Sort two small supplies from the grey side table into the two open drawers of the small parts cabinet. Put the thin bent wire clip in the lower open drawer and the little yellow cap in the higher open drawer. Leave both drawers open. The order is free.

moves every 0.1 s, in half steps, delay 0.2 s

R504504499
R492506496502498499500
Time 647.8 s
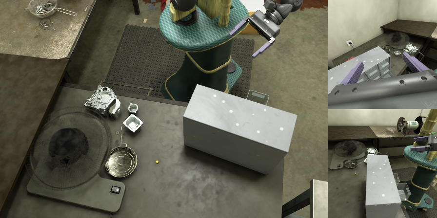C562 R550718430424535445439490578110e534663486

R467512491505496496500
R440520488508492494500
R424530488509488489500
R412528488511486488500
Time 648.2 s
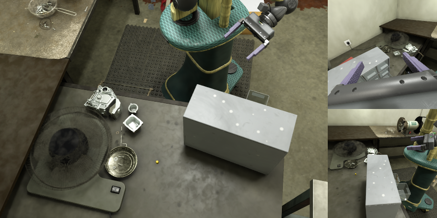C562 R545719428424537446439490579110e531661488

R414536473515488490500
R396536470515490490500
R381532477512490487500
R406530490512488487500
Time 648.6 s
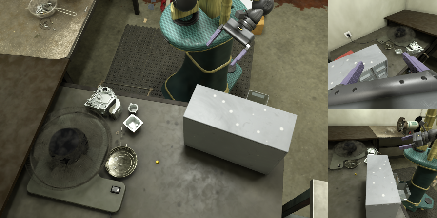C562 R527726424435548442429488570110e520655495

R438526497511482488500
R446526495511482488500
R438528492511482488500
R427530494511484488500
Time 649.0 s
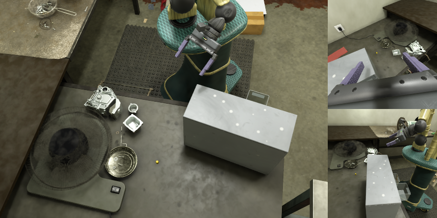C562 R502732420442558443425489565110e507651505

R419536485512486490500
R405552465514490491500
R386562458512492490495
R372566469511494488500
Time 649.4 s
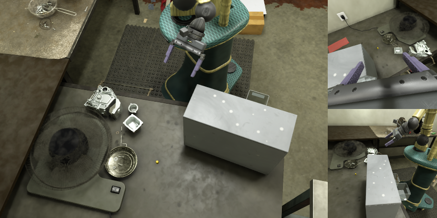C562 R491739418458568440414490550110e505651509

R400556487508492491485
R423564473508490494500
R431568471506490495500
R442564484505490496484
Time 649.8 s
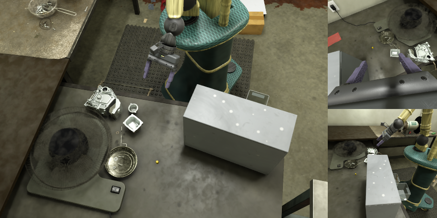C562 R467751411467576444410493544089e498653498

R452564483503490497500
R454568476502490496486
R456572472502490496500
R456578472502488496485
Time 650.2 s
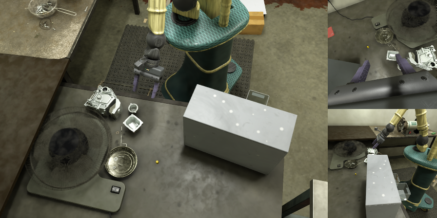C562 R455764408472578444408494538073e485659486

R457588471502486496500
R456592472502488496486e375570498
R456590472500488497500e379578505
R456590472500488497488e388582510
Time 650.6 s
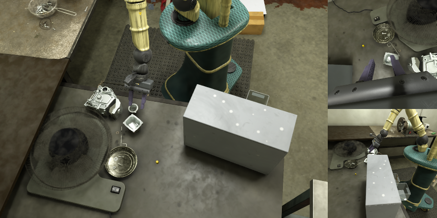C562 R443783402481581444404497528034e462671478

R457588474502488496500e404582513
R459580477502490496495e422574513
R469564482500492497500e442556515
R478548487500494500500e457540518
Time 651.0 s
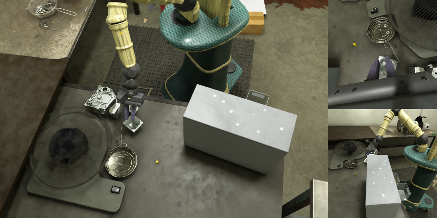C562 R434800397487582444402499521017e440690474

R488528492e473520520
R496512495
R503504497
R506502498
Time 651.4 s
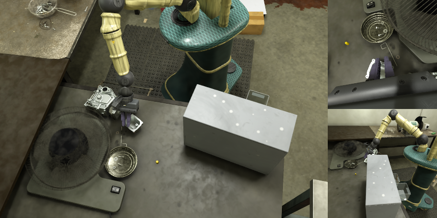C562 R428810394490582444401500517012e432702473

hold
R504502499
R500504500
R484512503499498498500
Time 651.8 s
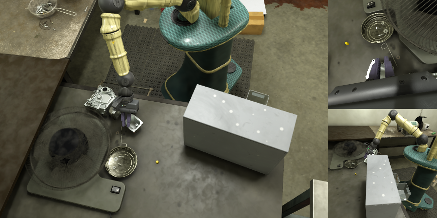C562 R428811394490582443401500517012e431702473

R507510505499492498500
R538500508496490501500
R534530479500490500503e496542467
R494550474503498500500
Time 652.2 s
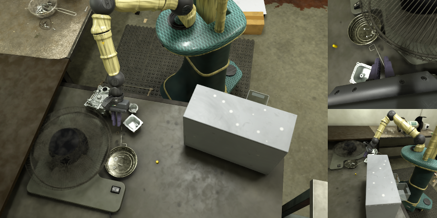C562 R420813396490582443402500518012e423703481

R457556474503506500500
R430560475502510499495
R441564498502508499500
R467532504498506501500
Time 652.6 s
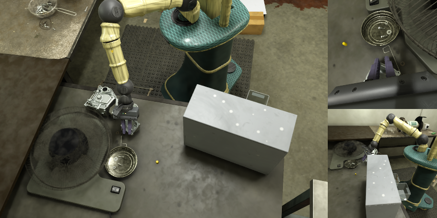C562 R426821387493582443401500512015e429711469

R485530489
R491532484
R496520495
R502516499
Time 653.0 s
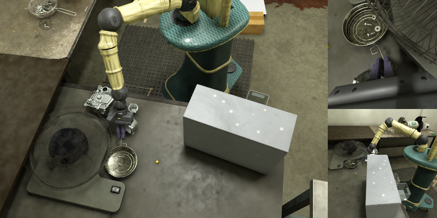C562 R419829387491582444401501516010e427721469

R503516495500500500490
R503514497
hold
hold
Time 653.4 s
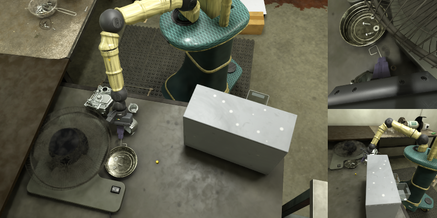C562 R419830387491583445401500516000e428721466

hold
hold
R509492498496504501500
R513470500496510501500
R513450500496512501500
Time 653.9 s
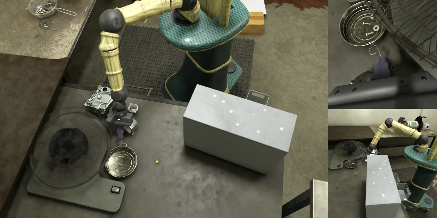C562 R419830387491583445401500517000e428721466

R513444503497512500500
R512446495504506499500
R508448491510502497500
R512450490513502497500
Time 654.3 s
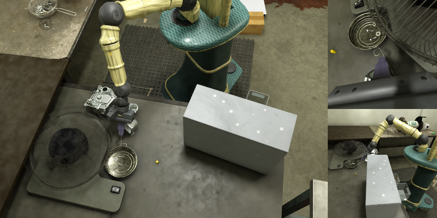C562 R421820388486582444403500525000e429714468

R510458494515504496500
R502464499516508494526e615446447
R538468505515510490500e620468441
R565466524519516492540e622486437
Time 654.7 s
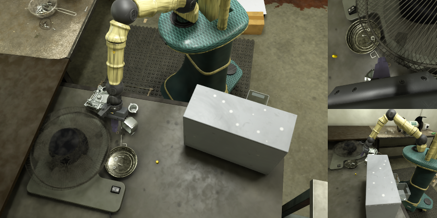C562 R415812387487588454405501530000e445699459

R574478526519520489521e615504435
R553506529522526489523e591524444
R531518531522530489500
R512518537521530490519
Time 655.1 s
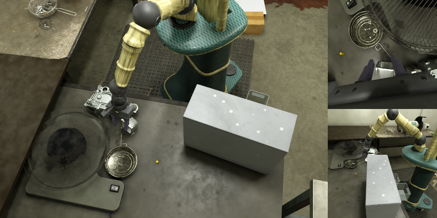C562 R426807391489594469410503543056e469692449

R500522531521532490500
R479526528522532492508
R455528525518528493500
R466512531510522494500
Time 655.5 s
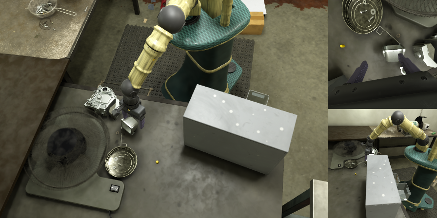C562 R438807397491598482417503556086e488699440

R486494527503512497500
R494508500
hold
hold
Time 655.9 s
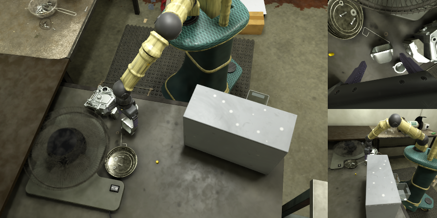C562 R430811402493599492427500569094e487703438

R503500497
R503504495
R505502496
R508502494
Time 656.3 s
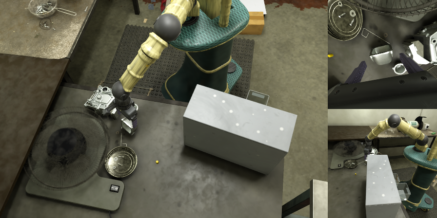C562 R430811402493599492427500569094e486704438

R508506491
R506506495
hold
hold
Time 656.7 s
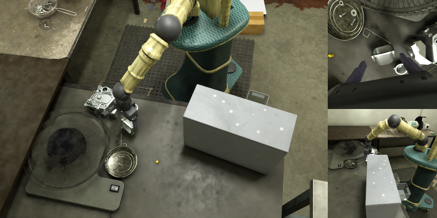C562 R431811401493599492427500568094e486705437

hold
R492518494498498501500
R485536489498496504500
R487548490
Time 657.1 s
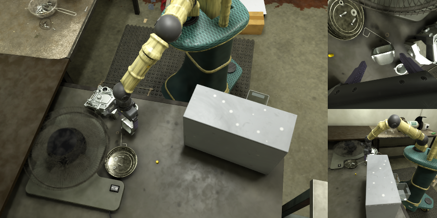C562 R431811401493599492427500568094e486705437

R494552490
R499550493
R493552495498500501500
R526540494497494500500
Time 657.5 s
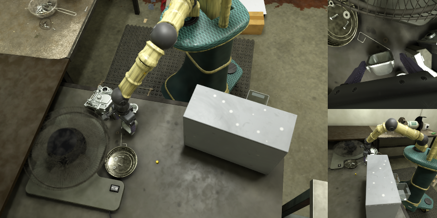C562 R423821401491599492428499570095e481712435

R543522495
R542516494497494500460
R533502496498496501460
R526498497500496500460
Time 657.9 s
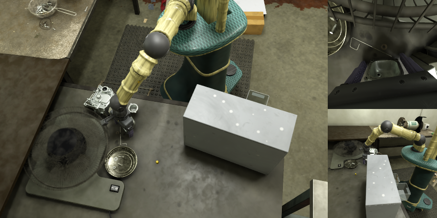C562 R422831399492599492427500569094e475714434

R513498500500498500490
R507498502499498498490
R504498502499500498490
hold
